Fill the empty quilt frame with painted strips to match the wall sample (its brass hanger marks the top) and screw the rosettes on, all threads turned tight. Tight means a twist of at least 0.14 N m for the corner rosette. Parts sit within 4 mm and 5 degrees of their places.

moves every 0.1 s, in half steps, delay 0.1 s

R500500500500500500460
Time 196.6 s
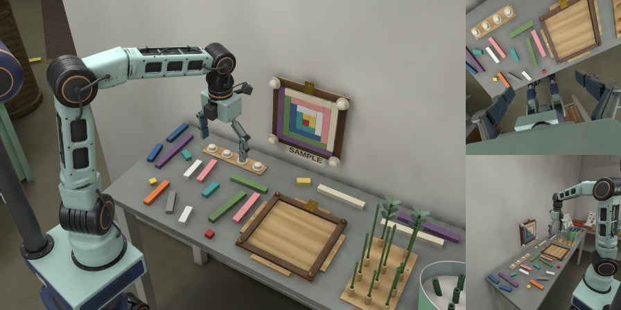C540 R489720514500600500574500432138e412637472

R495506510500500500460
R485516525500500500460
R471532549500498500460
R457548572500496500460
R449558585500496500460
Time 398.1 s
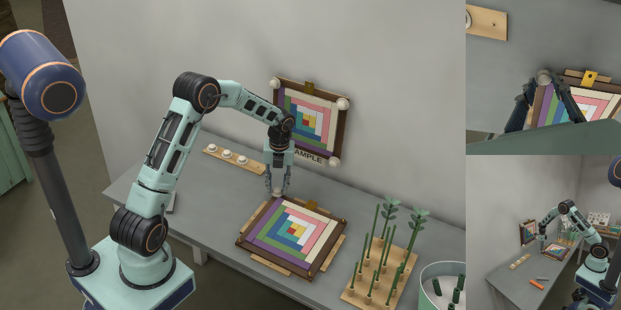C540 R530788543499600500600501510039e476664498

R500500502502380500500
R500500500502382500500
R500502500500382500500
R500502500500382500500
R500504500502382500500e522500478
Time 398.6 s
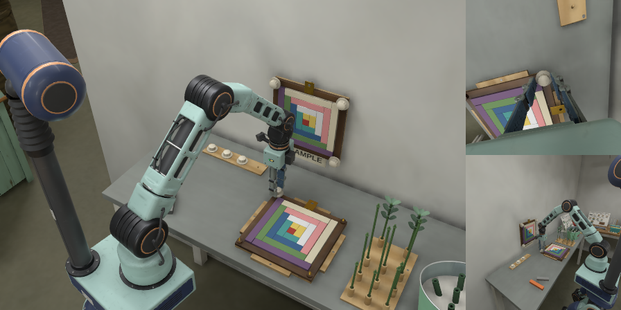C540 R530788543499600500533500594039e484663490

R500504498502400500479
R498502500500480500500
R500500500500570500500
R500500500500610500500
R500500500500620500500
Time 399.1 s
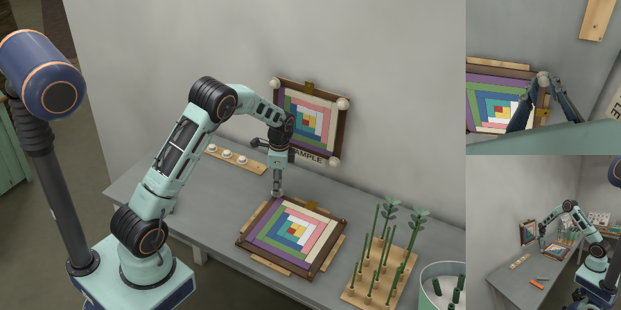C540 R530788543499600501539500592026e484663491

R500500500498620500500
R498500498498618500500
R498500498498618500500
R498500498498616502500e469506531
R498500498498616502500
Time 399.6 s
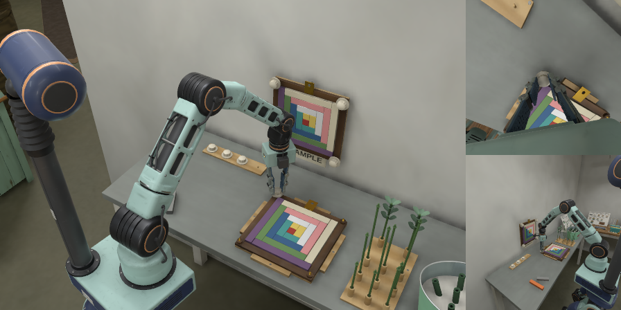C540 R530788543499600501600500505026e476664498

R498500498498618502500
R496500498498620502500
R496500498498618502500
R496500498500618502500
R496500498500618502500e471516529
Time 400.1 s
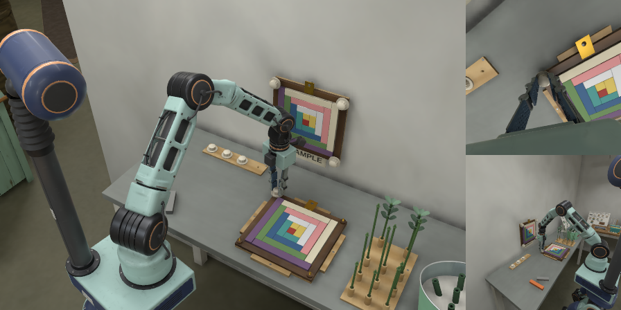C540 R530788543500600501548501412026e469666506

R496500498500618502500
R496500500500616502500
R496500500500618502500
R496500500500618502500
R496500502498618502500
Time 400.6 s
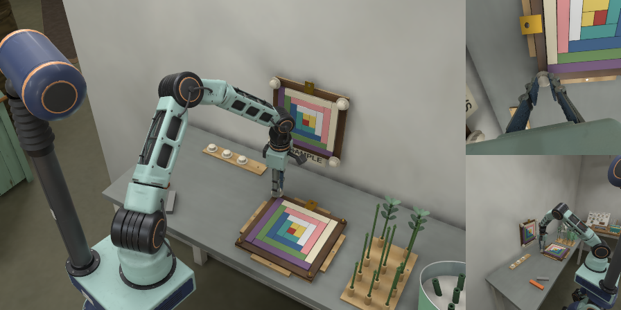C540 R530789543499600501443500418026e462671513

R496500502498618502500e471528529
R498500502498608500500
R498502500500598500500
R500502498500596500500
R498502498500588502500
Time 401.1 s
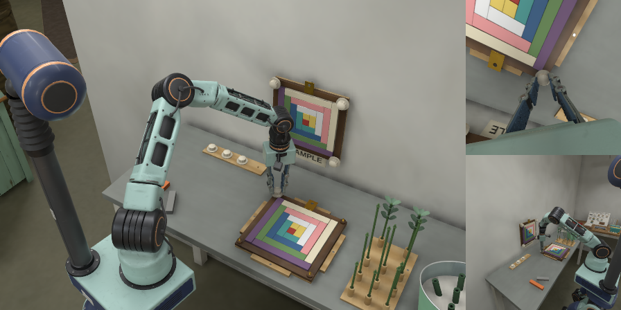C540 R530788543500600501400499501027e456677519

R498500500498558502500
hold
R498500500500504500500
hold
hold
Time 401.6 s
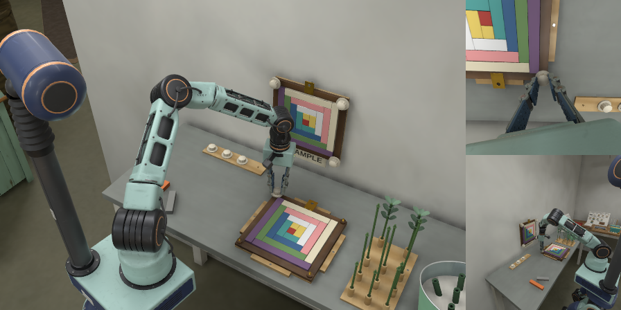C540 R530788543499600501404499526026e455679520

R498500500500450500512e505494494
R498500500500400500500
R498500500500384500500
R502498500502380500500
R502500500502382500500
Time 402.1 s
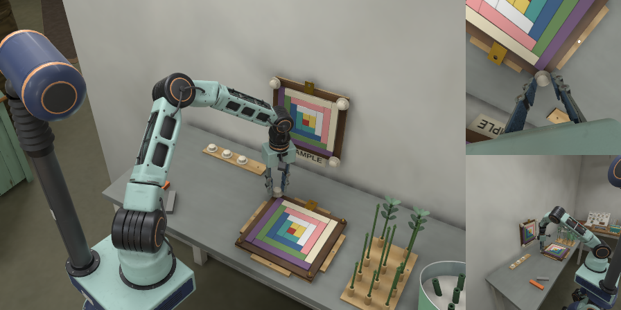C540 R530789543499600500414499448038e459674516

R500500500502394500480e520482480
R500500500500462500500
R500502500500536500500
R498502500500570500500
R500502498498576500500
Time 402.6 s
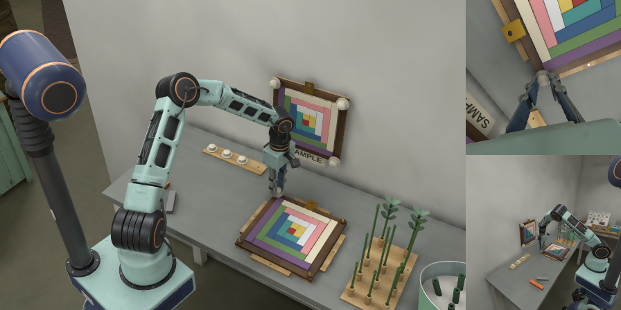C540 R530789543499600501424500435026e460673515

R500500498498576500500
R500500498500572500500
R498500498500548500500
hold
hold
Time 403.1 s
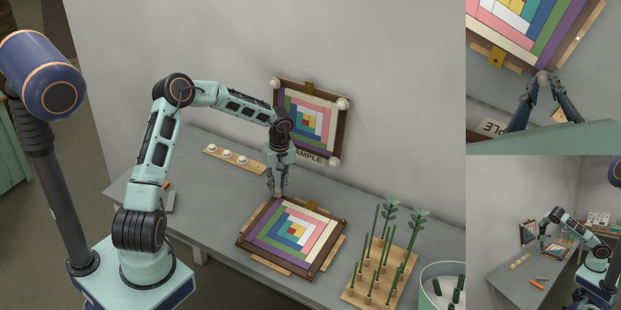C540 R530789543500600501403500477026e457676517

hold
R498500498500502502519
hold
R500500500
hold
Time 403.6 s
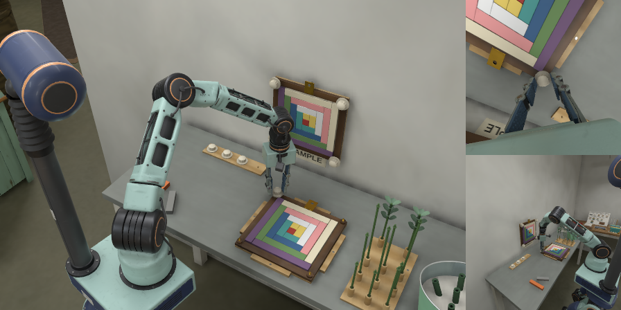C540 R530789543499600501402499478045e458676517

hold
hold
R500492500
R500478500
R498464502
R495458508
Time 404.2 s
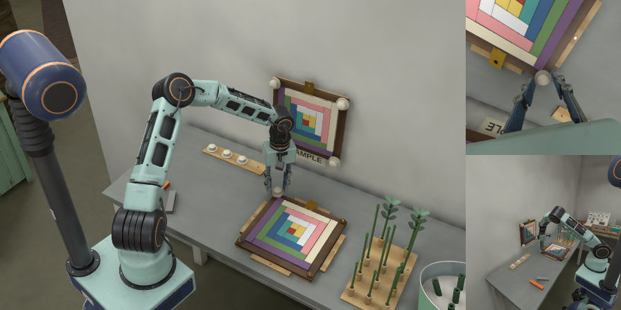C540 R530785543499600501402499478045e457674516

R481464532500480500500e480492500
R459474568500446500500
R445484587498420500500
R447494587500406500500
R452500580500402500500
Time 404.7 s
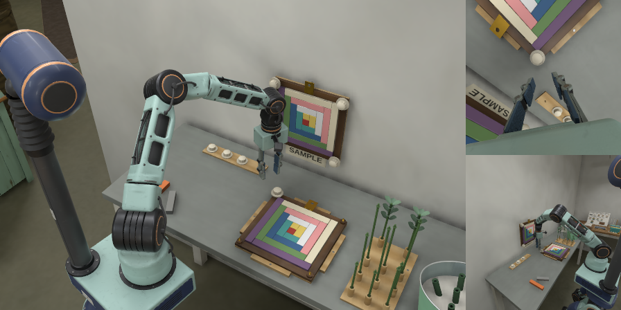C540 R521778558499600500422499438045e452673517

R454500576502402500500
R452500576502402500500
R452500578502400500500e501520514
R452508580502406500500
R452518580500414500500
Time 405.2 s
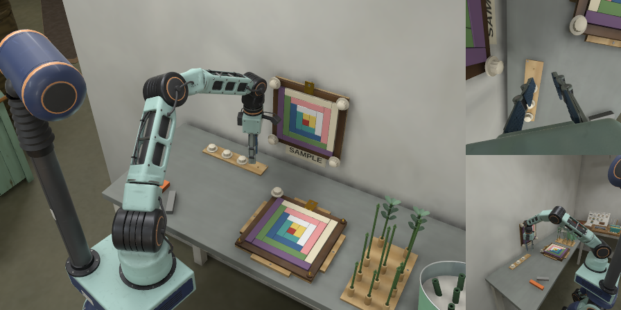C540 R508778580499600500504500400045e452677520

R464526561500434500500
R479532534502464502500
R493524511502486502500
R500512502
hold
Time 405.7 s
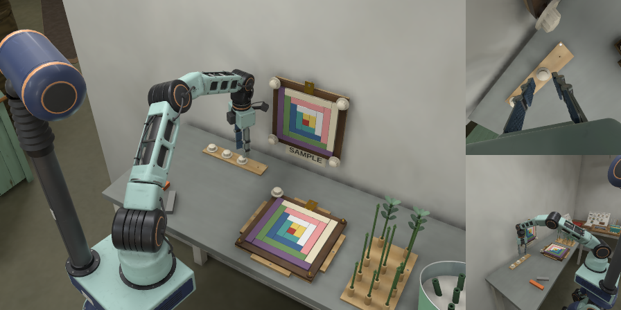C540 R501785591499600499545500411045e454684523

hold
hold
hold
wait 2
R500514498502500498496
R498530498
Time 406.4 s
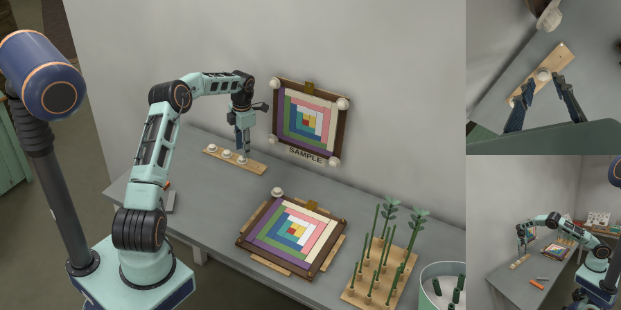C540 R501786590499600500544501410043e454684523

R496536500500500498500
R500532500
R500524500
R500514500500500500477
R500506500
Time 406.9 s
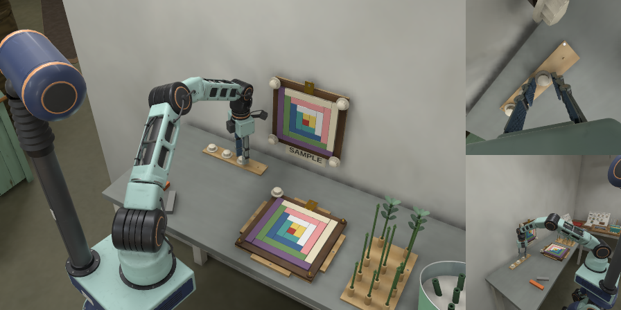C540 R500793590500600500544500410035e454687525

hold
hold
hold
hold
R500498500
R500488500
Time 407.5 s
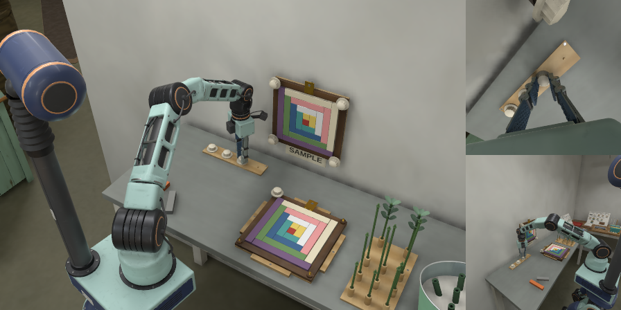C540 R500793590500600500544500410026e454687525

R500474498
R499448486500490500500
R497430468500476500500
R493442431500448500500e485418450
R490470395498420500500e488410435
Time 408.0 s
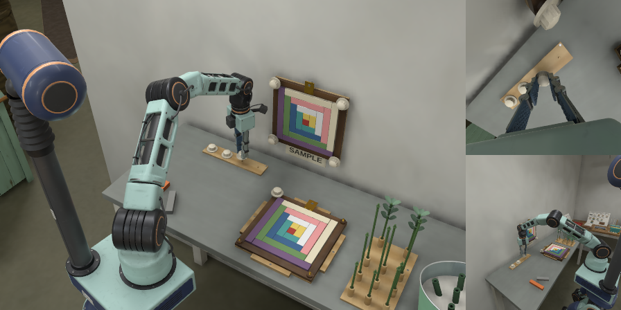C540 R500781585501600501556501417026e452673517

R489490384498404500500
R489496386496398500500
R490500395496398500500
R492502401496398500500
R492500403498400500500
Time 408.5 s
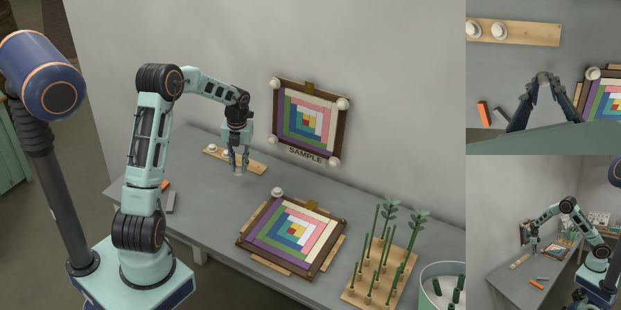C540 R497779555501600501600499494026e454654497

R492500403498398500500
R491500405498398500500
R491502407496398500500
R492502403496398500500e502472440
R492500399498398500500
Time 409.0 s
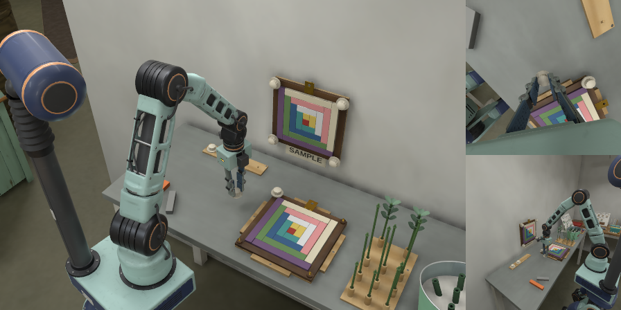C540 R495779529501600501561499579026e458644478

R493500393498398500500
R491502387498400500500
R491506389498408500500
R492510399498424500500
R493516429496452500500
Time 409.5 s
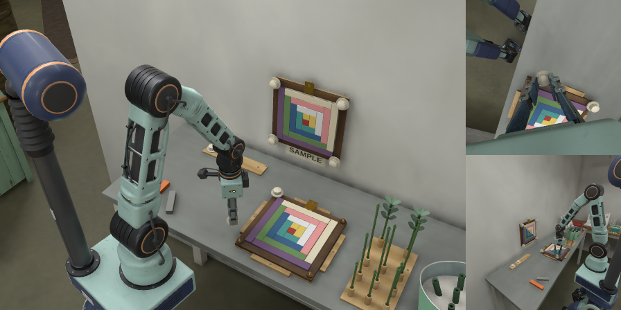C540 R493780499500600502476498597026e455638460

R496518463496478500500
R499512488498492500500
hold
R500502500
hold
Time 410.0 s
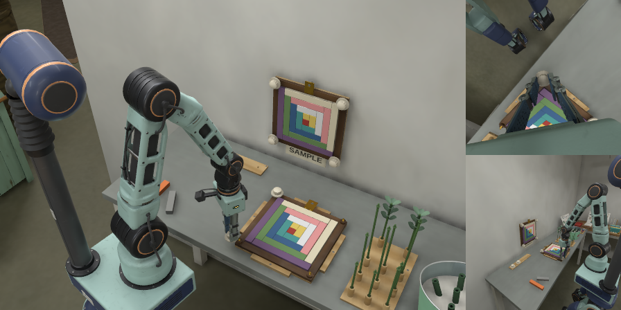C540 R492783491500600501460499592026e456639460

hold
hold
hold
R510500503
R520500504
R526504505498500502500
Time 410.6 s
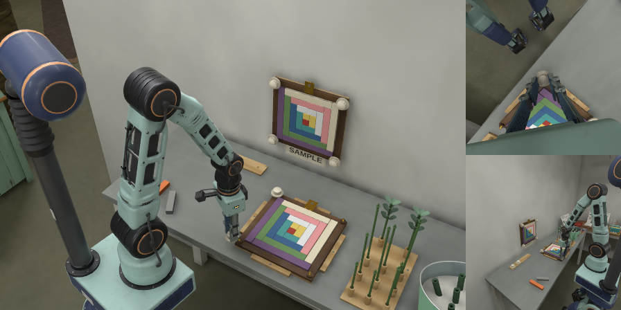C540 R493783492500600501460499592026e457639460

R528508505
R520510504
R508510503
hold
R500502500
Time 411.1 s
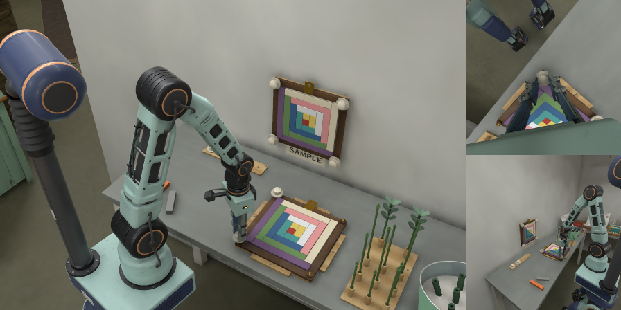C540 R498786493499600500460500592026e462641463

hold
hold
R498502500
R498506500
R498510500
R500510500
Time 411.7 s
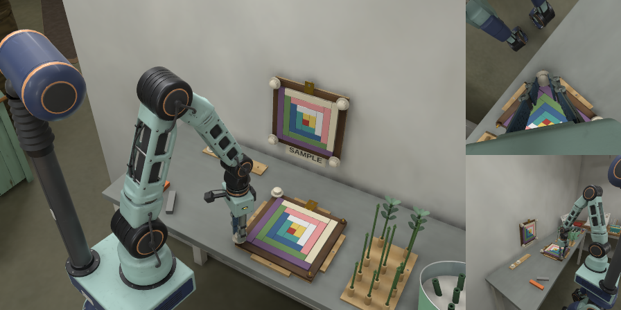C540 R498787493500600500460500592026e462641464

hold
R498502500
hold
hold
R500502500500548502500
R502502500500598502500
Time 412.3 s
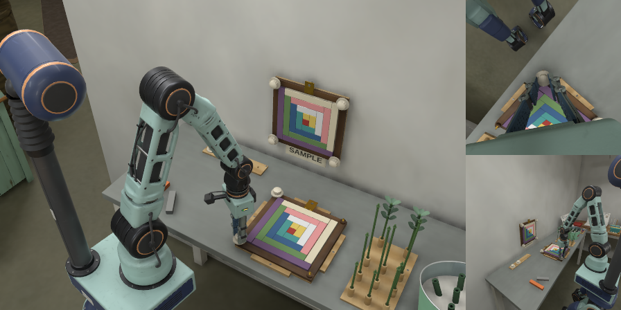C540 R498787493500600500464500593026e463641465

R502502500500618500500
R502502500500618500500
R502502500500618500500
R502502502498618500500
R502502500498618500500
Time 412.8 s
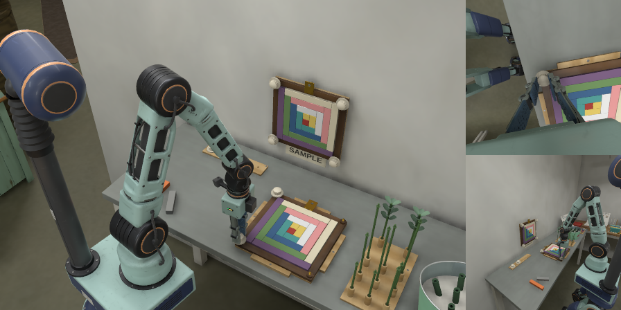C540 R498787493499600500566500575026e460642469

R502504500500618500500
R500504500500618500500
R500504500498620500500
R500504500498618502500
R500504500500616500500e483508528
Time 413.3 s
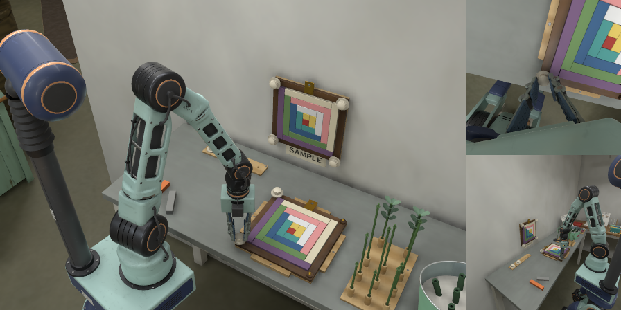C540 R498787493500600500597500474026e457642473

R500504500500618500500
R500504500500620500500
R500504500498618500500
R500504502498618502500
R500504502500618502500e478514538
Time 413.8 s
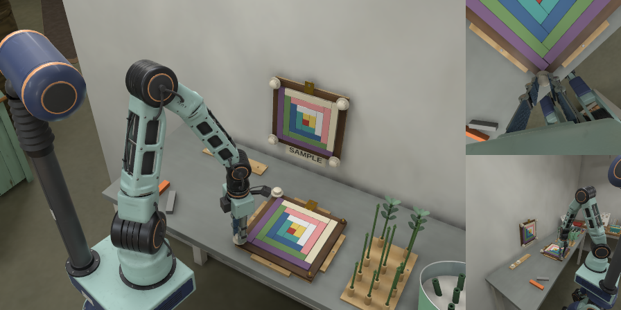C540 R498787493500600500521500402026e452644480

R500504502498618500500
R500504502498618500500
R500504502498618500500
R500504502498620500500
R498504502498620500500
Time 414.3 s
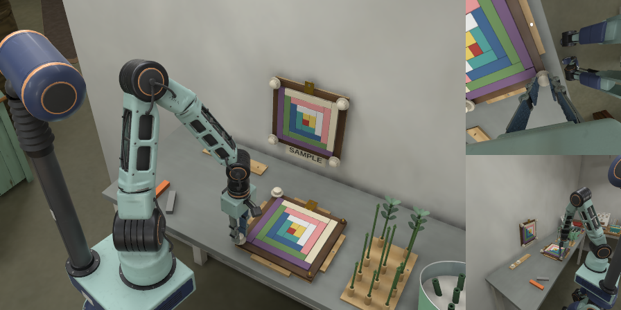C540 R498787493499600500422500438026e444648490

R500504502498618500500
R500504502498618502500e468538557
R500506502498618502500
R500504502498612500500
R500504502498570500500
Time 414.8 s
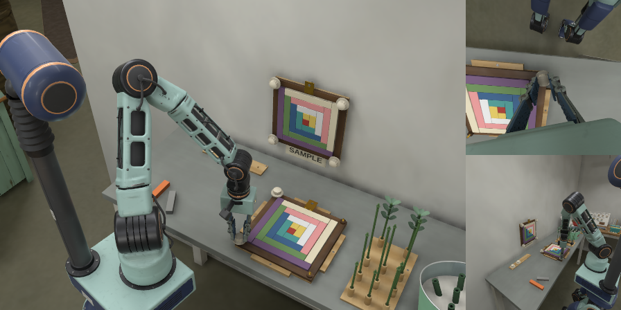C540 R498787493499600500409499542026e436657503

hold
hold
hold
R500502500500452500512
R502500500500402500500
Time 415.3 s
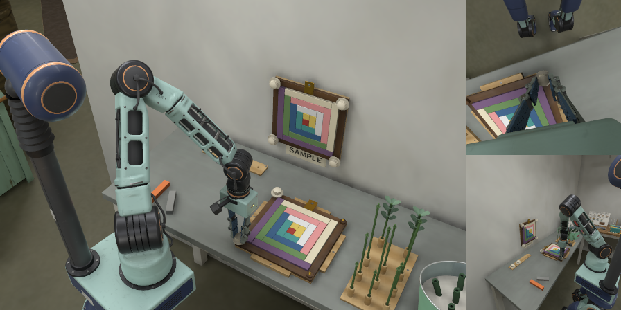C540 R498787493499600500416500555026e436656502

R502496500502384500500
R500494500502380500500e529466453
R500496500502380500500
R500498500500382500500
R502498500502382500500
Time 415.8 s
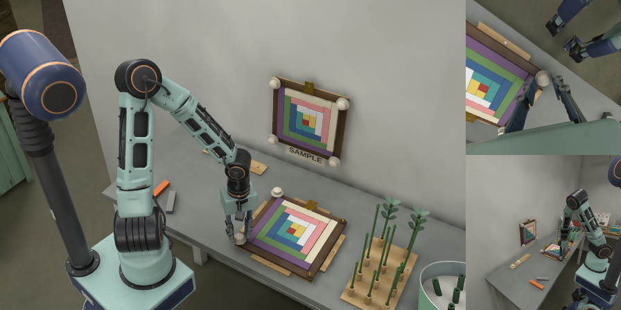C540 R498787493499600500413499450038e444648490

R500498500502382500500
R500500500502382500500
R500500502500382500500e519490472
R500500500500382500500
R500500500502382500500
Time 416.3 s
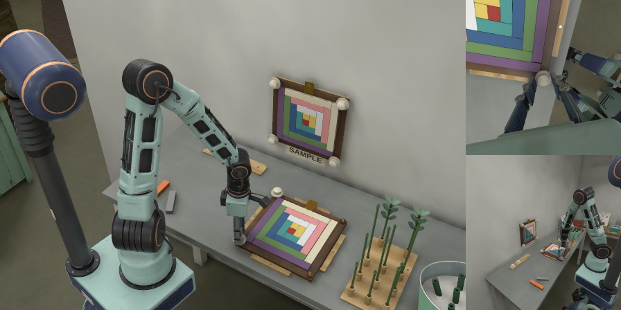C540 R498787493499600500508500400038e451644480

R500500500502384500500
R500498500500382500500
R500498500500382500500
R500500500502382500500
R500500500500382500500e512498485
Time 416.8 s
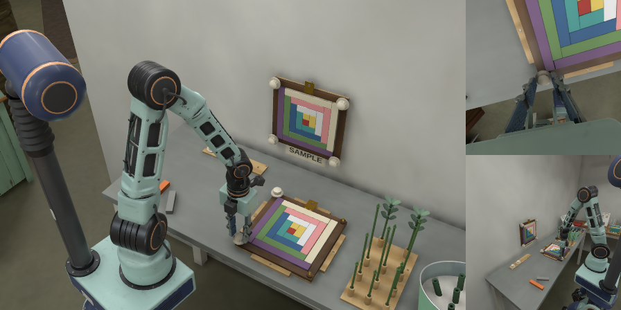C540 R498787493499600500593501463038e456642472

R500500500500382500500
R500500500500382500500
R500500498500382500500
R500502500500382500500
R500504500502382500500
